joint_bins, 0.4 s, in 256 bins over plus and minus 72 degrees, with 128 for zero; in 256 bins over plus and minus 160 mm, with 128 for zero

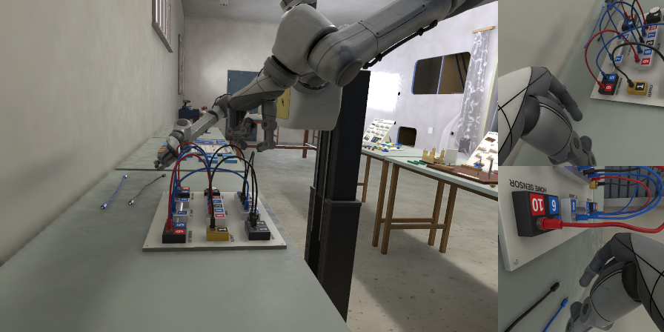R joints 38 63 -71 100 -47 16 39, 577 -157 113, 70 28 -66, -36 93 1, 12, tips 16 31 122, 18 71 124, 6 47 79, -11 43 71. L joints 80 135 -116 113 -35 47 94, 312 539 304, 0 0 -100, -71 70 0, 12, tips 16 -30 122, 18 -71 124, 7 -47 80, -11 -43 71. Torso joints 863. Base. Camera 419 1174 400, -16 -97 -20, -99 15 5

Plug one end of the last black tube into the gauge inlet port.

183 124 67 124 137 118 196 29 128 128 128 128 128 128 128 128 128 128 128 128 128 129 128 128 128 128 128 31 128 128 128 128 128 128 128 128 128 128 128 128 128 128 128 128
